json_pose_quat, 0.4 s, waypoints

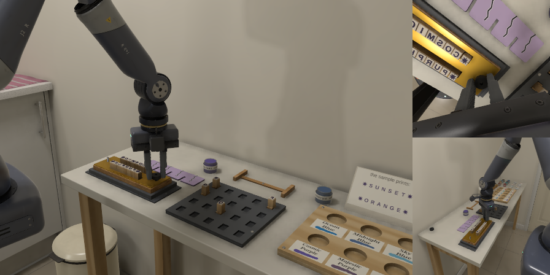R 453 -71 49, 0 -1 -100, 88 -48 0, 24. Camera -95 -801 493, 66 66 -36, 71 -70 1
{"arm": {"position": [0.453, -0.071, 0.049], "rotation": [0.002, 0.859, 0.512, -0.002], "gripper": 0.024}}

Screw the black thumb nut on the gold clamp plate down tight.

{"arm": {"position": [0.453, -0.071, 0.050], "rotation": [0.000, 0.987, 0.160, 0.000], "gripper": 0.019}}
